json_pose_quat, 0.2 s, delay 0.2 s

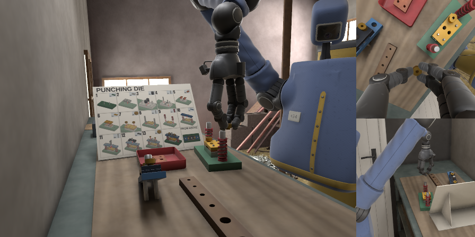R 618 112 168, 0 1 -100, -95 -31 0, 8, tips 0 -16 175, 15 16 177, -15 14 177. Camera 1019 638 281, -43 -89 -15, -90 44 -3
{"arm": {"position": [0.618, 0.112, 0.168], "rotation": [0.002, -0.808, 0.589, 0.002], "gripper": 0.008, "thumb": [0.000, -0.016, 0.175], "index": [0.015, 0.016, 0.177], "middle": [-0.015, 0.014, 0.177]}}

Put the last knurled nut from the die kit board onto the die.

{"arm": {"position": [0.572, 0.026, 0.167], "rotation": [0.001, -0.808, 0.589, 0.003], "gripper": 0.000, "thumb": [0.000, 0.010, 0.162], "index": [0.015, -0.007, 0.168], "middle": [-0.015, -0.007, 0.167]}}
